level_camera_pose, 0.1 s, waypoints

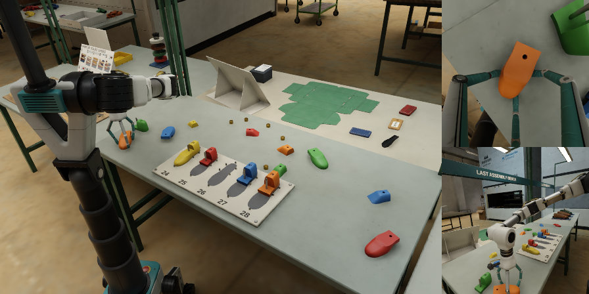R -582 942 1480, 0 100 0, 100 0 -7, 73, tips 0 -43 199, 36 22 199, -37 22 199. Base. Camera 954, -5 57 82, 100 10 0
R354735620500600500600500493073t500500500i500500500m500500500 B500500500

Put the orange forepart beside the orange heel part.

R361724615500600500600500493058t500512498i488490498m512489498
